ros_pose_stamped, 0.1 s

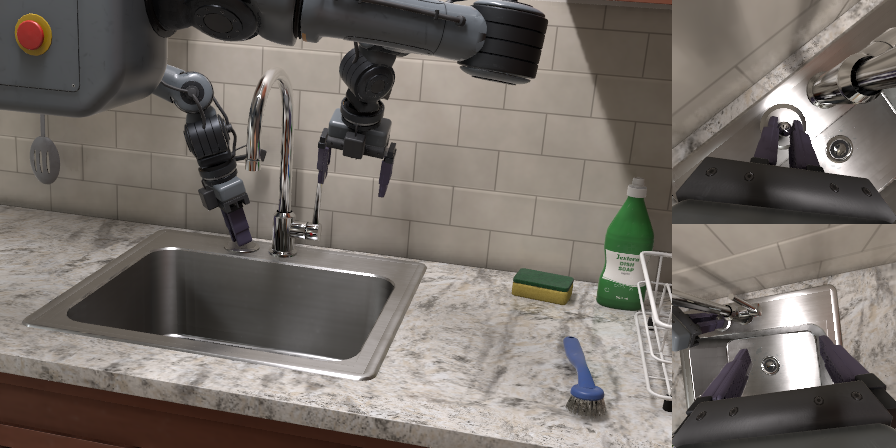R 419 -332 353, 37 14 -92, 6 -99 -12, 94. L 511 -102 198, 22 -25 -94, -75 -67 0, 19. Base. Camera -1044 -649 733, 93 22 -29, 24 -97 5
right_pose: {position: {x: 0.4194, y: -0.3319, z: 0.3532}, orientation: {x: -0.979, y: -0.016, z: -0.191, w: 0.066}}
right_gripper: {position: 0.0940}
left_pose: {position: {x: 0.5114, y: -0.1019, z: 0.1977}, orientation: {x: 0.899, y: -0.403, z: 0.156, w: 0.070}}
left_gripper: {position: 0.0192}
base: {forward: 0.0000, left: 0.0000, turn_left: 0.000}

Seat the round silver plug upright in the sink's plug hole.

left_pose: {position: {x: 0.5113, y: -0.1019, z: 0.1977}, orientation: {x: 0.899, y: -0.403, z: 0.156, w: 0.070}}
left_gripper: {position: 0.0000}
base: {forward: 0.0000, left: 0.0002, turn_left: 0.000}
